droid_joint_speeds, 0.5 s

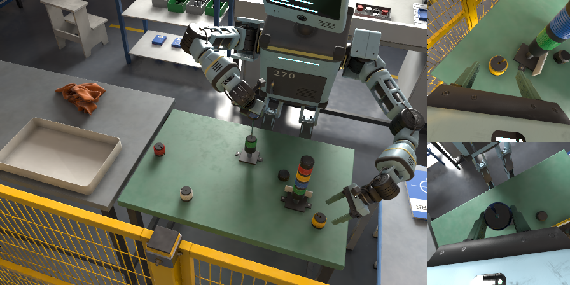R joints 140 29 -117 94 147 -89 68, 404 -120 1068, -56 15 -81, 27 96 -1, 49. L joints 90 43 -73 61 -63 58 -68, 651 253 883, 25 -68 -69, -94 -35 0, 78. Torso joints 436. Base. Camera 1543 65 2063, -67 -21 -72, -30 95 1

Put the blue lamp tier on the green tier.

[-0.30, 0.03, 0.01, 0.06, -0.27, 0.20, -0.01, 0.68, 0.01, 0.01, 0.00, 0.02, 0.00, 0.00, 0.02, 0.29, -0.003, 0.000, 0.000, 0.000]
